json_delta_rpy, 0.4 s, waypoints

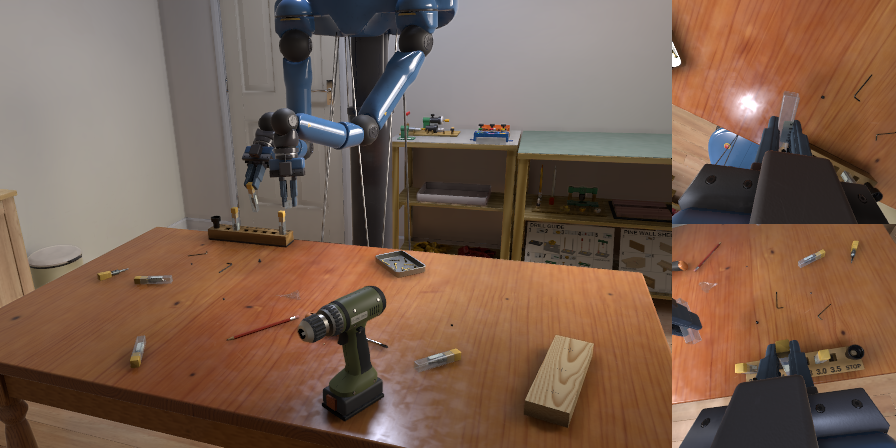R 542 -186 935, 71 -1 -71, -1 -100 0, 17. L 628 -25 914, 17 8 -98, 30 -95 -2, 16. Base. Camera 2016 617 1367, -89 -32 -32, -33 94 -3

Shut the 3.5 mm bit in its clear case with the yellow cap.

{"right": {"position": {"x": 2.0, "y": -0.1, "z": -1.2}, "rotation": {"roll": 0.0, "pitch": 0.2, "yaw": 0.0}, "grip": 0.14}, "left": {"position": {"x": 1.8, "y": -0.2, "z": -1.1}, "rotation": {"roll": 0.0, "pitch": 0.2, "yaw": 0.0}, "grip": 0.00}, "base": {"forward": 1.5, "left": 0.0, "turn_left": 0.0}}
